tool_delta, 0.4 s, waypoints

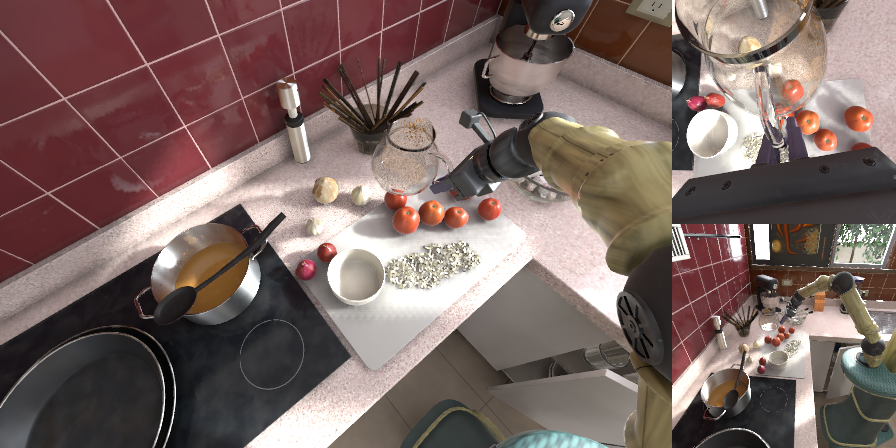R 184 506 393, -40 85 34, 69 4 72, 11. Camera 1602, -5 85 52, 100 6 0

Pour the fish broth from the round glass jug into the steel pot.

R476606492496501500490
